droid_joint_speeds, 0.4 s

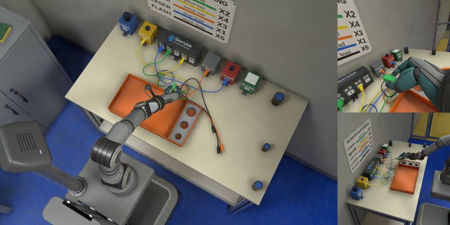R joints -14 -1 -8 137 56 -29 28, 518 -9 158, 77 31 -56, 37 -93 0, 4, tips 13 27 104, 13 49 105, 6 37 53. Torso joints 531. Base. Camera -31 -352 1619, 28 20 -94, 50 -87 -3

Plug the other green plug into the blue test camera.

[-0.09, -0.03, -0.01, 0.07, -1.25, 0.22, 0.89, 1.00, -0.002, -0.006, 0.002, -0.002, 0.007, 0.005, 0.000, 0.000, 0.000, 0.000, 0.000, 0.000, 0.000]
